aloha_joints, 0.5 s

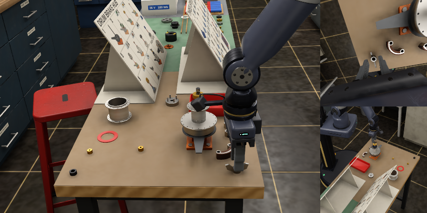R joints 20 35 110 0 34 -7, 395 -120 32, 1 0 -100, -22 -98 0, 30. Torso joints 518. Camera 682 545 573, -16 -86 -48, -97 22 -7
[0.345, 0.614, 1.918, -0.002, 0.600, -0.122, 0.27, 0.518]

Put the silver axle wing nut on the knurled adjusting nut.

[0.345, 0.659, 1.920, -0.003, 0.551, -0.122, 0.27, 0.518]
